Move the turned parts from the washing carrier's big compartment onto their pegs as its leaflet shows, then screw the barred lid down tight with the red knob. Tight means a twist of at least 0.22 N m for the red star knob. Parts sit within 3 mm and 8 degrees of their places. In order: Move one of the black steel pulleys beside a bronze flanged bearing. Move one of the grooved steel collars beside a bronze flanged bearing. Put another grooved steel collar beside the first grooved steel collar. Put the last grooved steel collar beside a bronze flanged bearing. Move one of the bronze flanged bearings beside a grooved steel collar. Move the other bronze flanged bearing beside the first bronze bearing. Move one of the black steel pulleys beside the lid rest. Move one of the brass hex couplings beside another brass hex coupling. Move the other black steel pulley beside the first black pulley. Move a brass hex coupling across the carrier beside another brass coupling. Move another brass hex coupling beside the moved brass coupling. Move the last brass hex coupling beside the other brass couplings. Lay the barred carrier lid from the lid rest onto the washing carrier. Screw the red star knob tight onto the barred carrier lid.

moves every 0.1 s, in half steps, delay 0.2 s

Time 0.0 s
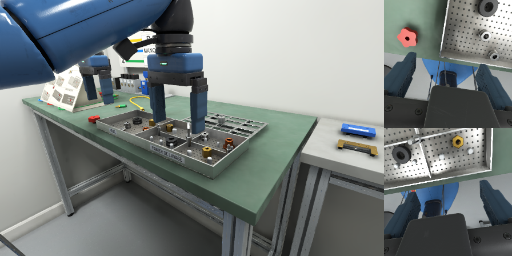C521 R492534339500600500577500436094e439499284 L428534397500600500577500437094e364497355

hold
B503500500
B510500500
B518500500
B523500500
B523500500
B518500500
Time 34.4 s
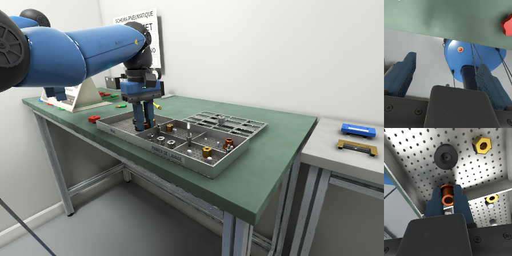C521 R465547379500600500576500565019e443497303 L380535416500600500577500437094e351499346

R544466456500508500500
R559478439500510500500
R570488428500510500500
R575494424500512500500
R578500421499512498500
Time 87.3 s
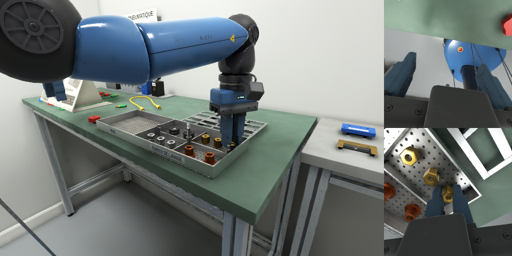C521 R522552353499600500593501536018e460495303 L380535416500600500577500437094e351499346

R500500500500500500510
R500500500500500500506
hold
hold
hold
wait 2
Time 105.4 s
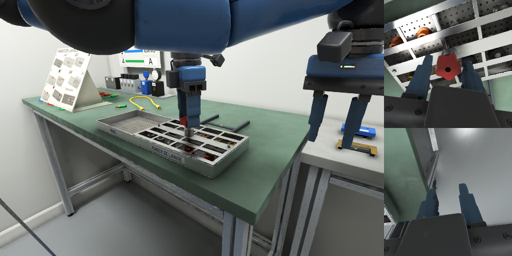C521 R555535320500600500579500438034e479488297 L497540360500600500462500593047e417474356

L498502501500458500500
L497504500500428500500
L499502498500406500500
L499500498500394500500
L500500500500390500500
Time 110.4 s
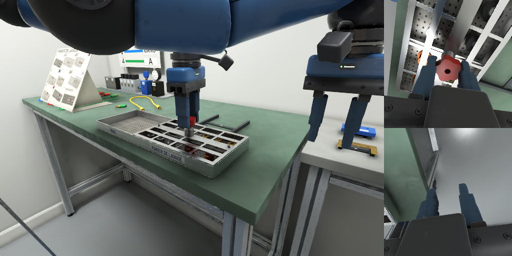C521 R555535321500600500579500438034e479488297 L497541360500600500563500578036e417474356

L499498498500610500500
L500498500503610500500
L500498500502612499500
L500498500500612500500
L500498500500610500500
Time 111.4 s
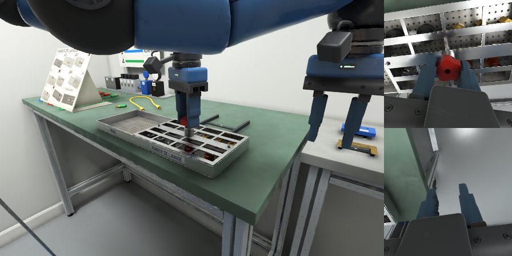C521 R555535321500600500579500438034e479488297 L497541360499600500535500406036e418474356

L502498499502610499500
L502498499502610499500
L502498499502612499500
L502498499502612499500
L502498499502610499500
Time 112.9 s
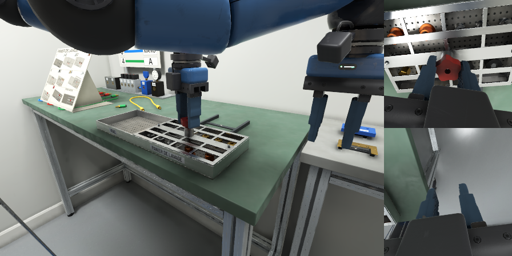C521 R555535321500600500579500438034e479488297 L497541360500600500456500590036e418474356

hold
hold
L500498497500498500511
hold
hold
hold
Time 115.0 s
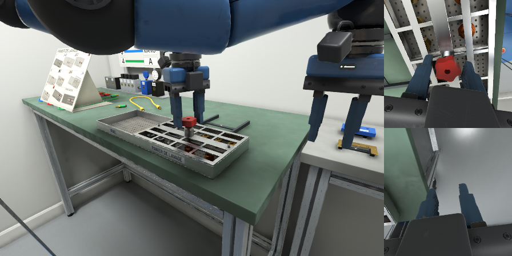C521 R555535321500600500579500438034e479488297 L497541360501600500425501434047e417474356

L500500500500390500500
L499500498499390498500
L499500498499390498500
L500500500500390500500
L500498500500390500500
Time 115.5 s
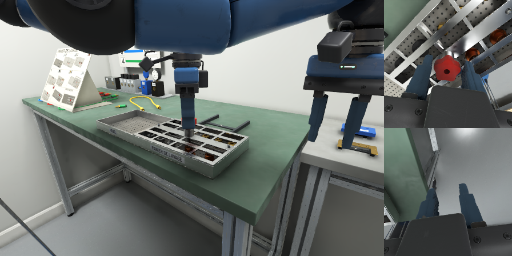C521 R555535320500600500579500438034e479488297 L497541360500600501521500402047e417474356

L500498500499388498500
L500500500499388498500
L498500501499390498500
L498498501499390498500
L499500498498390501500
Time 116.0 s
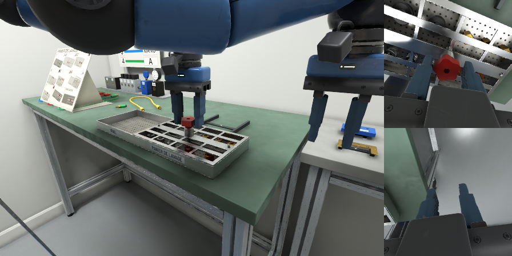C521 R555535320500600500579500438034e479488297 L497541360500600501595500470047e417474356

L499500498498390501500
L500498500499390498500
L500500500499390498500
L500500500500392500500
L500498500500402500500
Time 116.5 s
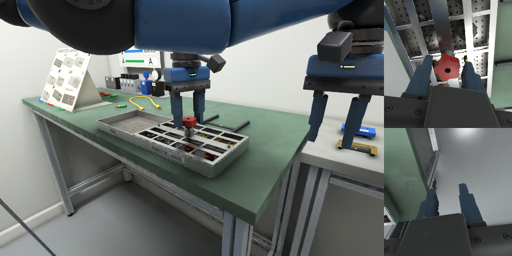C521 R555535320500600500579500438034e479488297 L497541360500600500573500568047e417474356

L500498500500420500460
L499500498500454500460
L500500500500486500460
hold
L500498500500500500460
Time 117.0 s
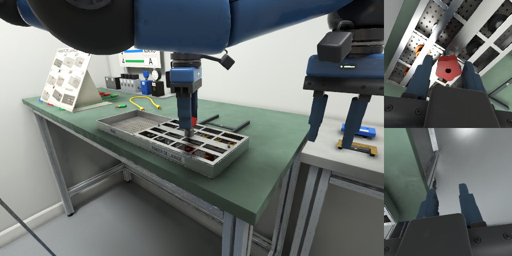C521 R555535320500600500579500438034e479488297 L497541360500600500524500597043e417474356

L499498498500500500490
L499498498500500500490
L499498498500500500490
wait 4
L499498498500534500500
L499498498500568500500
L499500498500590500500
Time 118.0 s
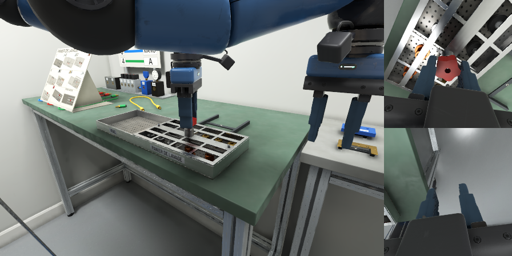C521 R555535321500600500579500438034e479488297 L497541360500600500534500594036e417474356

L499500498500604500500
L499500498500610500500
L500500500500610500500
L500500500500610500500
L500500500502612499500
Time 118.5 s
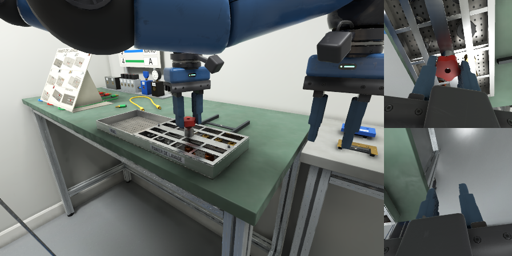C521 R555535321500600500579500438034e479488297 L497541360500600500596500526036e417474356

L500500500502612499500
L500500500503610500500
L502500499502610499500
L502500499502610499500
L503500500502610499500
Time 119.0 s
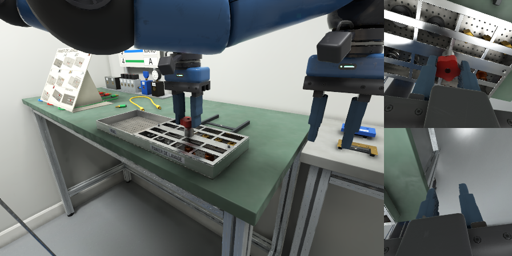C521 R555535321500600500579500438034e479488297 L497541360500600500570500429036e417474356

L503500500502612499500
L502500499502612499500
L502500499502610499500
L503500497502610499500
L503500497502612499500
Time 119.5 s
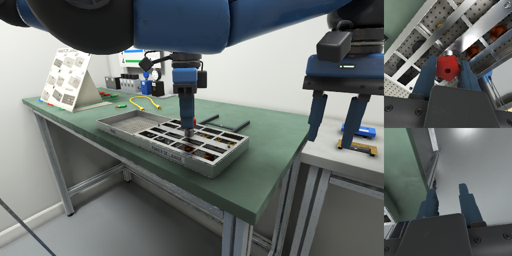C521 R555535321500600500579500438034e479488297 L497541360500600500473500404036e417474356

L503500497502612499500
L503500497502610499500
L502500496502610499500
L502500496502610499500
L502500496500612497500
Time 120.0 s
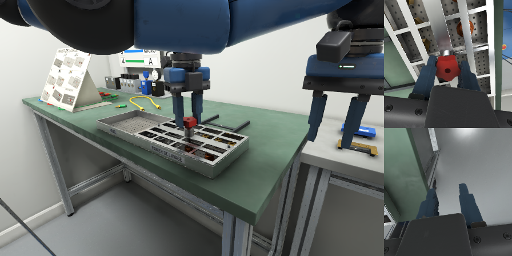C521 R555535321500600500579500438034e479488297 L497541360499600500403499476036e418474356

L502500496500612497500
L500500497500610497500
L500500497500608497500
L500500497500598497500
L499500496500580497500
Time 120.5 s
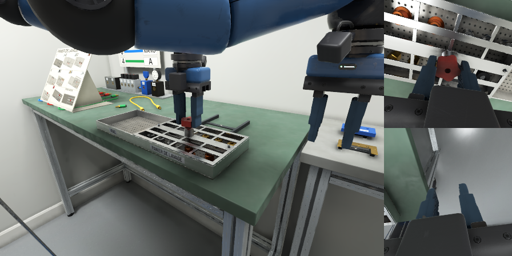C521 R555535321500600500579500438034e479488297 L497541360499600500431500572036e418474356

L499500496499546498500
hold
hold
hold
L500500497499500498511
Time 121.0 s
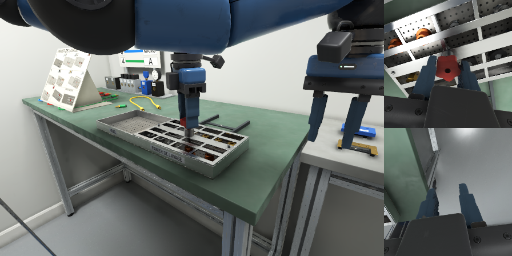C521 R555535321500600500579500438034e479488297 L497541360500600500463500593036e418474356

hold
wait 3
L499500498
L498498501500482500500
L498498501500450500500
L500500500500422500500
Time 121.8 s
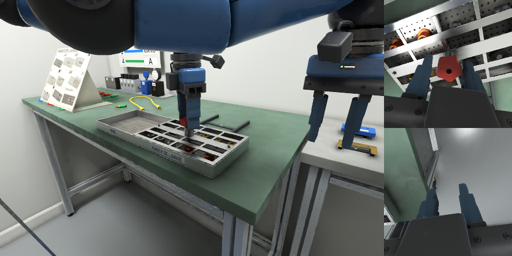C521 R555535320500600500579500438034e479488297 L497541360500600500461500592047e417474356

L500500500500402500500
L500498500499392498500
L500498500499390498500
L500500500498390501500
L500500500498390501500
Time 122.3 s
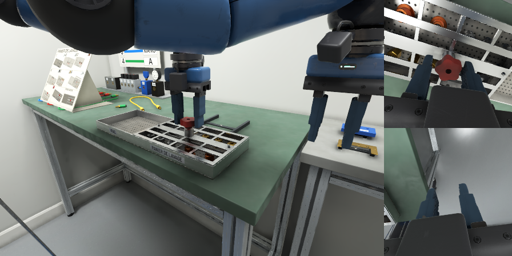C521 R555535320500600500579500438034e479488297 L497541360501600500405501532047e417474356

L500500500500390500500
L498500501500388500500
L500500500499388498500
L500500500499390498500
L499498498498390501500
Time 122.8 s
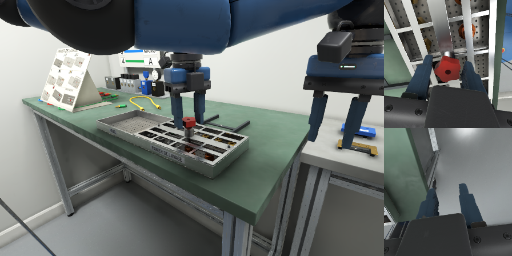C521 R555535321500600500579500438034e479488297 L497541360500600500425500433047e417474356

L499498498498390501500
L500500500500390500500
L498500501500390500500
L500498500499390498500
L500500500499390498500
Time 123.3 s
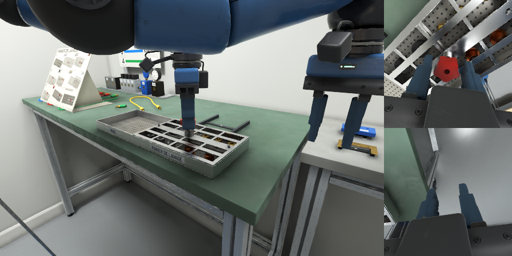C521 R555535320500600500579500438034e479488297 L497541360500600500521500402047e417474356

L500500500498388501500
L500498500498388501500
L500498500499390498500
L499500498499390498500
L497500500500390500500
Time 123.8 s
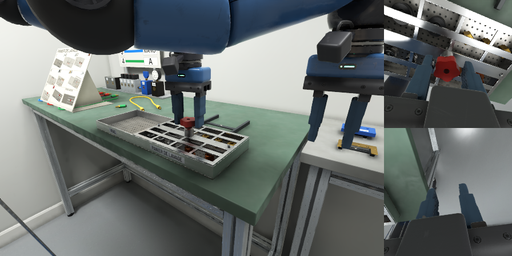C521 R555535320500600500579500438034e479488297 L497541360500600500595500470047e417474356

L498500501500390500500
L500500500500390500500
L500500500500390500500
L500498500499396498500
L500498500499410498500
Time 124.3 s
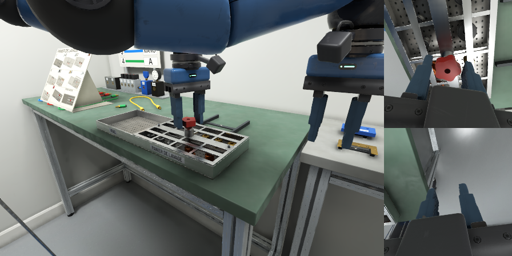C521 R555535320500600500579500438034e479488297 L497541360500600500573500568047e418474356

L500500500500438500460
L499500498500472500460
L499500498500492500460
hold
L500498500500502500464
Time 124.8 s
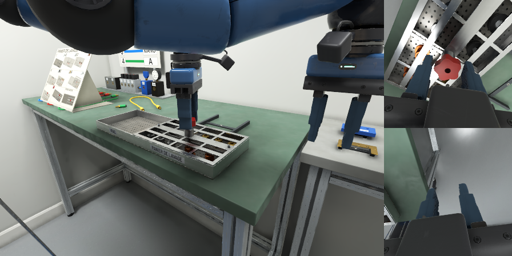C521 R555535321500600500579500438034e479488297 L497541360500600500524500597041e417474356

hold
hold
hold
L500498500500532500500
L500498500500568500500
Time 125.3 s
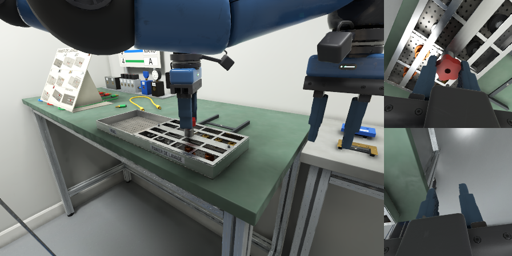C521 R555535320500600500579500438034e479488297 L497541360500600500524500597035e417474356

L500498500500590500500
L500498500500604500500
L500500500501610502500
L500500500501610502500
L500500500500610500500
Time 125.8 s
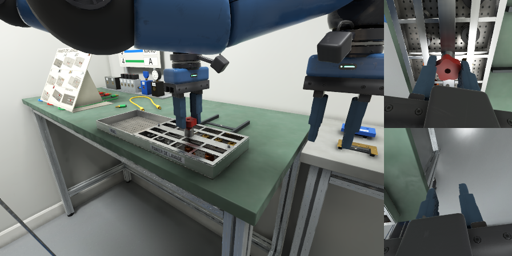C521 R555535320500600500579500438034e479488297 L497541360500600500589500546035e417474356

L500500500500610500500
L501500502502612499500
L503500500502612499500
L503500500502610499500
L503500500502610499500
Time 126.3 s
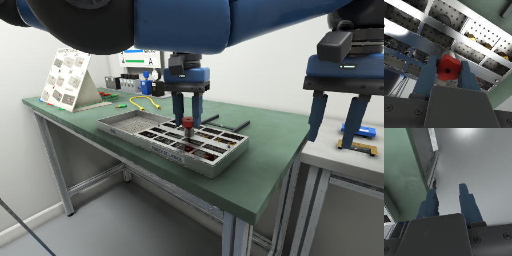C521 R555535320500600500579500438034e479488297 L497541360500600500584500445035e417474356

L503500500502612499500
L503500500502612499500
L503500500502610499500
L503500500502610499500
L503500500502610499500
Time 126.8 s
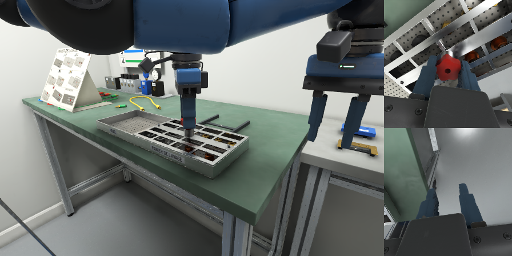C521 R555535321500600500579500438034e479488297 L497541360500600500494499400035e417474356

L503500497502610499500
L503500497502612499500
L503500497502612499500
L503500497500610497500
L503500497500610497500
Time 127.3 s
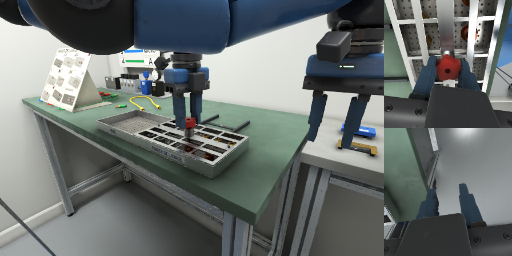C521 R555535321500600500579500438034e479488297 L497542360499600499410499456035e418473356

L502500499500612497500
L502500499500612497500
L500500497500610497500
L500500497500608497500
L500500497500596497500
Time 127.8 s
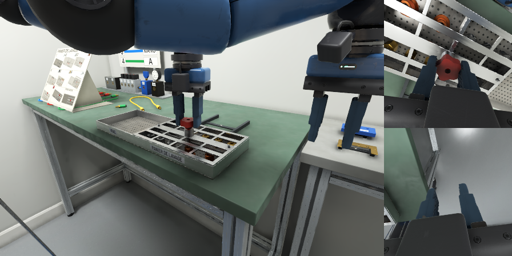C521 R555535320500600500579500438034e479488297 L497542360499600500418499557035e418473356

L500500497500578497500
L500500497499546498500
L500500497499516498500
hold
hold
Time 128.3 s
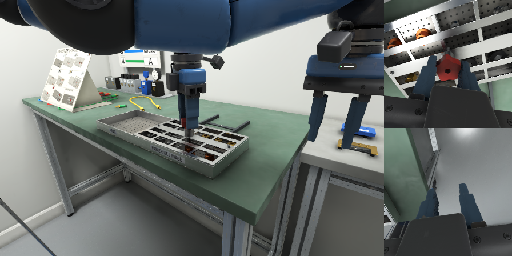C521 R555535321500600500579500438034e479488297 L497542360500600500462499593035e418474356

L500500497499500498512
hold
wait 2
L500500500
hold
L498498501500482500500
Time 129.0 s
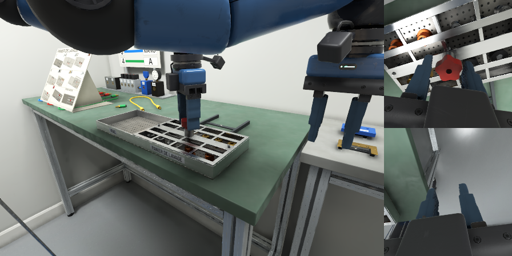C521 R555535320500600500579500438034e479488297 L497542360500600500463500593047e418474356

L498498501500452500500
L500500500500426500500
L500500500499408498500
L500500500497398500500
L498500501498396501500
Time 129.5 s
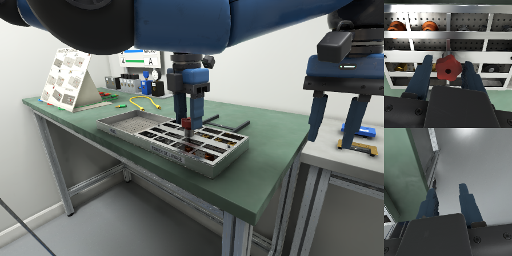C521 R555535320500600500579500438034e479488297 L497542360501600500422500562047e417474356

L500498500500396500500
L500498500500394500500
L500500500498394501500
L500500500498396501500
L500500500500396500500
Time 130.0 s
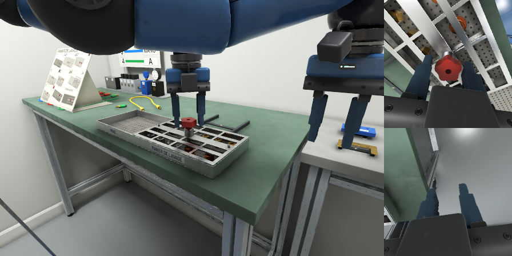C521 R555535321500600500579500438034e479488297 L497542360500600500405500467047e418474356

L500498500500394500500
L499498498497394500500
L499500498497396500500
L498500501500396500500
L498500501500394500500
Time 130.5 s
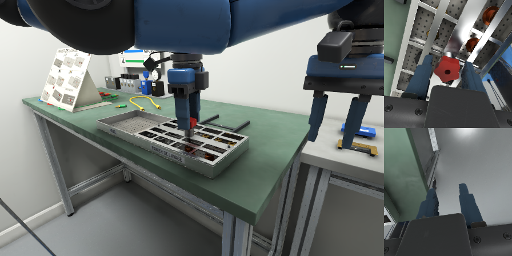C521 R555535320500600500579500438034e479488297 L497542360501600499476499403047e417474356

L500500500498394501500
L500500500498396501500
L500498500500402500500
L499500498500414500500
L499500498499440498460
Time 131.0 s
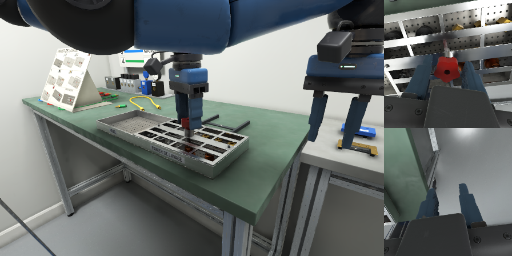C521 R555535320500600500579500438034e479488297 L497542360500600500568500426047e417474356

L500498500499474498460
L500498500500494500460
hold
L502500499500502500463
hold
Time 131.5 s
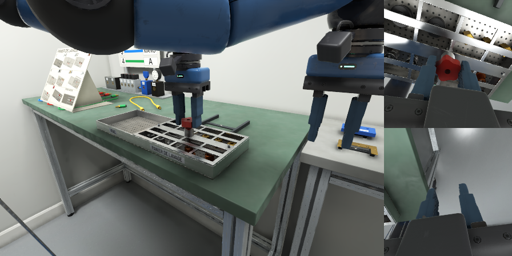C521 R555535321500600500579500438034e479488297 L497541360501600500585499448036e417474356

hold
L502500499500500500500
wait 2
L502500499500530500500
L502500499500564500500
L502500499500588500500
L502500499502600499500
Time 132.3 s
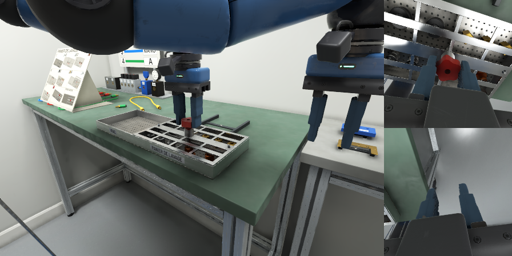C521 R555535321500600500579500438034e479488297 L497541360501600500576499435036e417474356

L502500499502604499500
L500500500502606499500
L500500500502608499500
L500500500502606499500
L500500500502604499500
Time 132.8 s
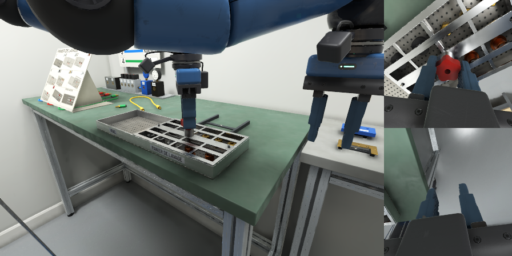C521 R555535320500600500579500438034e479488297 L497542360500600499491499400036e417474356

L500500500502606499500
L500500500502606499500
L501500502503602497500
L501500502502592496500
L501500502502578496500
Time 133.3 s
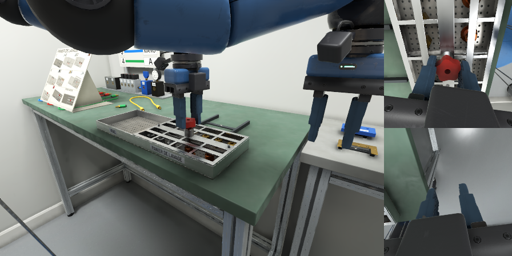C521 R555535320500600500579500438034e479488297 L497542360499600499411499454036e418473356

L501500502502566496500
L501500502500558497500
L501500502500552497500
L503500500500546497500
L503500500500538497500
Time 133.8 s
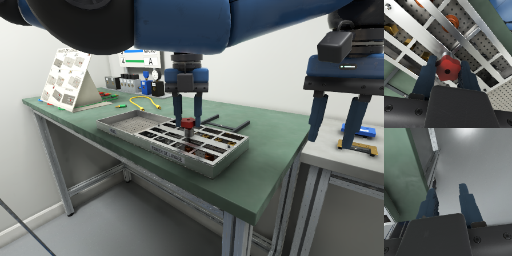C521 R555535320500600500579500438034e479488297 L497542360499600499402499519036e418473356

L503500500500530497500
hold
L502500499500506500500
hold
hold
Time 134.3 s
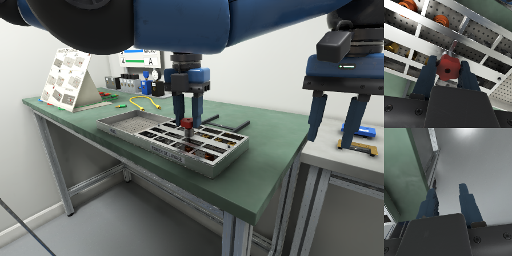C521 R555535321500600500579500438034e479488297 L497542360500600499409500542035e418474356

L502500499500502500517
hold
hold
hold
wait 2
L497498500
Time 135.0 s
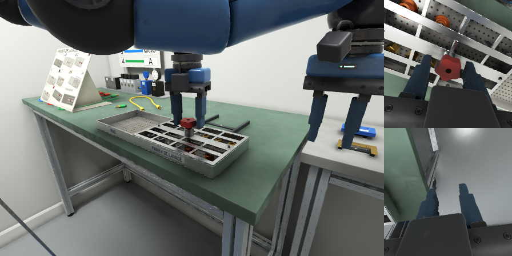C521 R555535320500600500579500438034e479488297 L497542360500600499410500543052e418473356

L497492500
L498484501
L500474500
L497468500
L479464499
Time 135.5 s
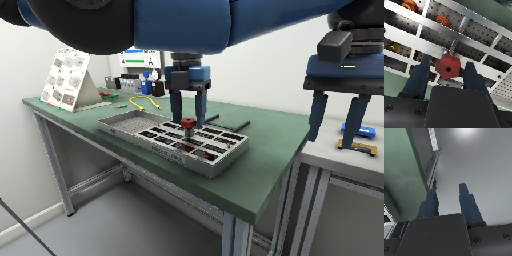C521 R555535320500600500579500438034e479488297 L497539360500600499410500543052e417474356

L455462498
L423472498
L397486496
L387496497
L397502496501500502500
